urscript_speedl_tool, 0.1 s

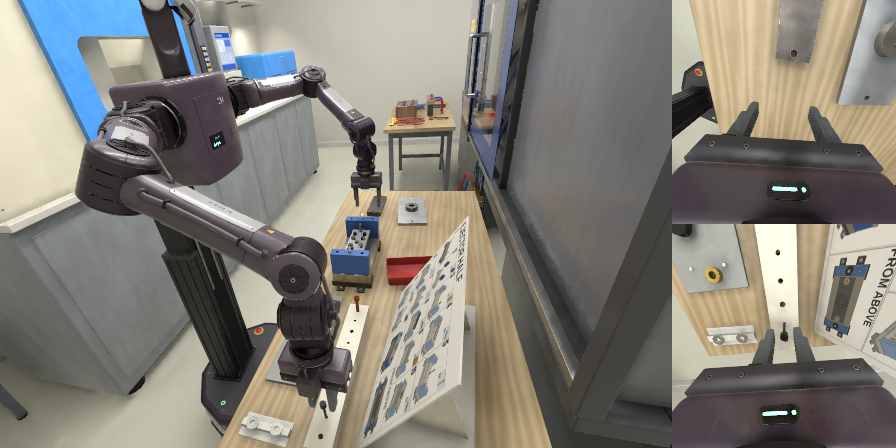R -81 541 334, -1 100 0, 96 0 -27, 26. L 68 534 1097, 0 100 0, 97 0 -24, 72. Base. Camera 624, -5 49 87, 99 10 0

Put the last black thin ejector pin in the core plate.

speedl(in_tool([0.000, 0.000, 0.000, 0.00, 0.00, 0.00]), a=5) # right
rq_move(194) # right
speedl(in_tool([0.000, 0.000, 0.000, 0.00, 0.00, 0.00]), a=5) # left
rq_move(88) # left
set_base([0.000, 0.000, 0.00])
